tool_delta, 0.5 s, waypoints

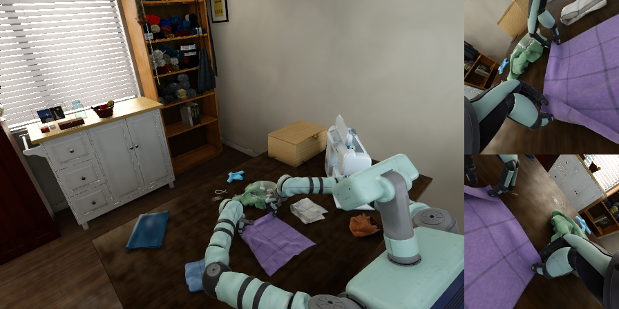R 123 821 924, 10 99 -10, -69 14 71, 0, tips 14 34 104, 18 45 104, 4 42 103. L -27 821 828, -2 100 -10, -21 -10 -97, 17, tips 13 -24 104, 18 -54 106, 3 -55 106. Base. Camera 845, -4 47 88, 100 8 0

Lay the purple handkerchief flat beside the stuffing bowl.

R500500500500500500501t500503499i500497499m500500500 L498499496500500500501t500501500i500499500m500500499 B500500500
